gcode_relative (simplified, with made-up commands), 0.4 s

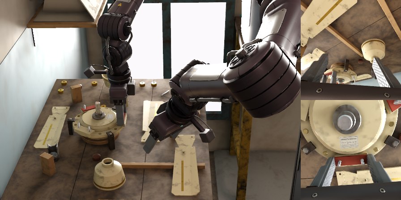R 471 -93 68, 0 0 -100, 1 -100 0, 57. L 340 150 146, 35 -35 -87, 70 71 0, 80. Base. Camera 286 1169 861, 7 -86 -50, -100 -6 -3

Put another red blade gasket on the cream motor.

T1 G91 G1 X0.1 Y-0.1 Z3.5 A-0.1 B0.2 C0.0 S69.4
